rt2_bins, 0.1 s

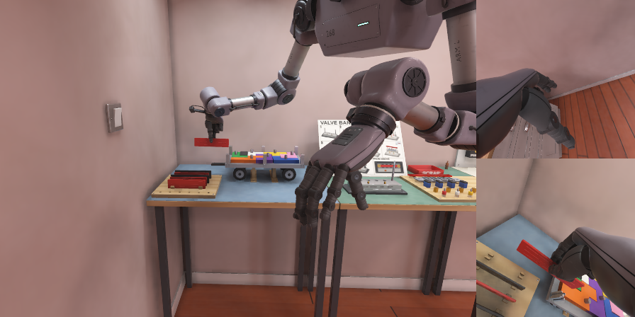R 295 -599 183, -1 -3 -100, -39 -92 3, 0, tips 15 40 124, 21 54 125, 5 54 125, -12 43 56, -28 40 51. L 340 301 222, -1 9 -100, -100 4 2, 96, tips 15 12 123, 26 -105 124, 5 -106 125, -16 -106 122, -40 -102 103. Base. Camera 636 643 415, -35 -91 -24, -93 36 0

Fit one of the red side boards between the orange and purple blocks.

0 112 137 128 127 128 129 255 128 128 128 128 128 128 128 128 128 128 128 128 128 128 128 128 128 128 128 128 128 0 128 128 128 128 128 128 128 128 128 128 128 128 128 128 128 128 128 128
